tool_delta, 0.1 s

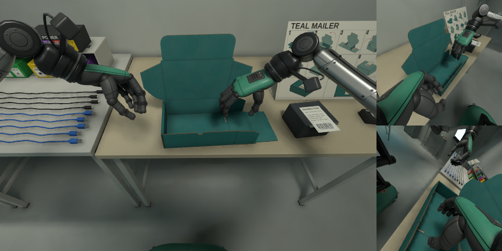R 156 370 363, -4 100 0, -100 -4 -1, 66, tips 15 7 125, 21 88 126, 4 88 125, -12 88 122, -27 90 109. L -127 289 283, 39 83 -40, -48 -19 -86, 19, tips 16 -33 122, 21 -66 124, 4 -70 124, -13 -73 121, -28 -74 109. Base. Head 0 42. Camera 1279, 0 77 64, 100 0 0

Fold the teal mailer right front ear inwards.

R489467508501500501501t500500500i500500500r500500500l500500500 L498459529498484507515t500512502i500494501m500498501r500500500l500500500 B500500500 E501500
